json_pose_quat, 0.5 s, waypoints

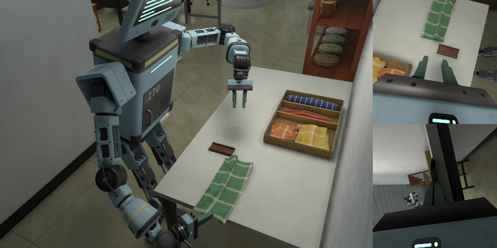R 484 -324 811, 46 88 -8, -2 -7 -100, 2. L 419 169 1012, 18 -56 -81, -98 -10 -15, 34. Base. Camera 811 -992 1825, -41 69 -60, 88 47 -7
{"right": {"position": [0.484, -0.324, 0.811], "rotation": [0.658, -0.714, 0.171, -0.167], "gripper": 0.002}, "left": {"position": [0.419, 0.169, 1.012], "rotation": [0.151, 0.691, -0.653, 0.273], "gripper": 0.034}, "base": [0.000, 0.000, 0.000]}

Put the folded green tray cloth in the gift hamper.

{"right": {"position": [0.479, -0.287, 1.011], "rotation": [0.426, -0.872, 0.107, -0.217], "gripper": 0.000}}
